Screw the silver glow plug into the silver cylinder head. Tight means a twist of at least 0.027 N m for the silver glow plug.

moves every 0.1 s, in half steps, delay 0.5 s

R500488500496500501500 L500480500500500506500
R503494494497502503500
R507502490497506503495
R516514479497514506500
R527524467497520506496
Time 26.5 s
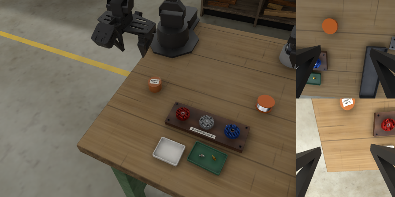C552 R480620385500600502588500453066 L592626361502600500588498453066

R537534455497528508500
R543540444495534510495
R548542434494538511500
R549540430491540511495
R549538427490542512500
R550534424488542514495
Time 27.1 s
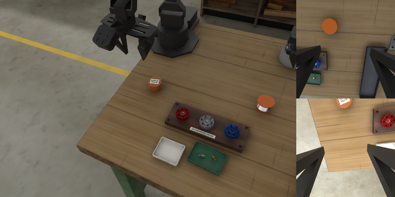C552 R482622382499600501584501445057 L592626361502600500588498453066

R551534423490542512500
R552534424490540512496
R552534427490540512500
R552534430490542512495
R554534431491542511500
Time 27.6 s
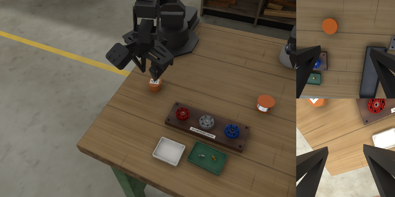C552 R492632370491600500563505422043 L591626361502600500588498453066

R552534430491542511495
R554534428491542511500
R554534428491542511496
R555534430491540511500
R552536433491538511500
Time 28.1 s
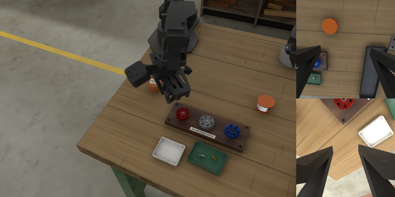C552 R502642357483599500535506406033 L591626361502600500588498453066

R548540437493532510500
R542544442494524508500
R536546450494516505500
R530544456493508504497
R521534464493504501497
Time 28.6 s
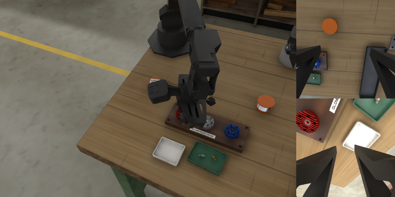C552 R513652344476597503504504400024 L591626361502600500588498453066

R517520471
R509506478
hold
hold
hold
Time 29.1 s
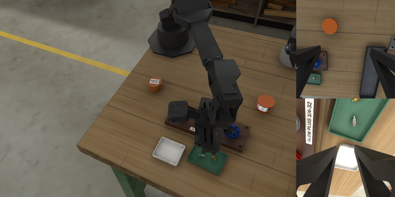C552 R521665335473596506489503401021 L591626361502600500588498453066

R503486489
R503492492
R505502493496500498500
R505510493496498498500
R505520493
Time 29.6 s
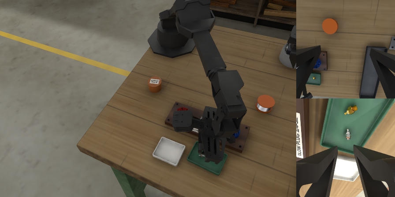C552 R522669333472596506488503401021 L591626361502600500588498453066

R505522493
R505518493497498500500
R503512494
R502506496
hold
hold
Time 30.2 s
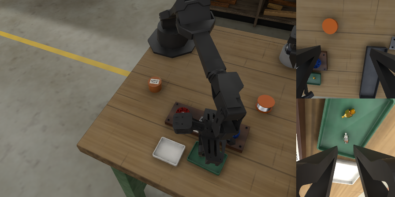C552 R522671332473596505489502401021 L591626361502600500588498453066

hold
hold
R502488496497502500500
R503484494
R503484494497504500500
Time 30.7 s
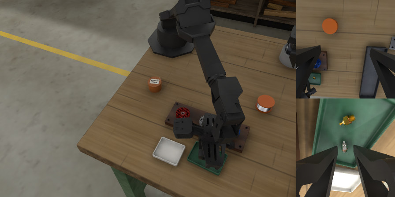C552 R522675331473596504490502401021 L591626361502600500588498453066

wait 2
R502480493
R502480493494500500497
hold
R500478492494500500497
hold
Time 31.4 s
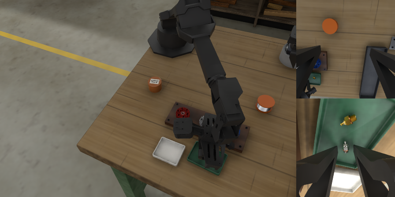C552 R522675332473596505488502401021 L591626361502600500588498453066

R500478494494498500497
hold
R500478494494498500497
hold
R500478494496500498497
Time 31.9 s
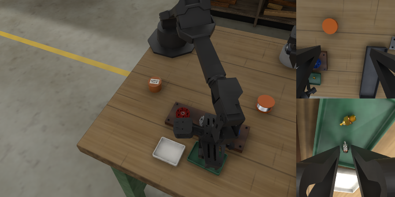C552 R522675332473596505488502401015 L591626361502600500588498453066

hold
hold
hold
R502464496494498500500
R501450501494496500500
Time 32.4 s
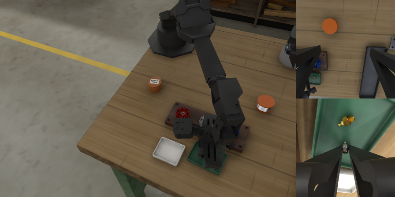C552 R522675332473596505488502401008 L591626361502600500588498453066

R502430514494490500500
R503408527492482500500
R504396548489472500500
R505402567489464500500
R505422585490458498500
R505444599492456500500
R503464606493454498500
R503476606493456498500
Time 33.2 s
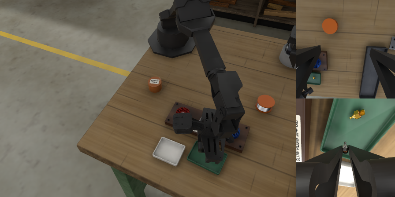C552 R522669336473596504496503400008 L591626361502600500588498453066

R502492596494462500500
R500504582494472500500
R501522559496482501500
R500532538497492500500
R501528518
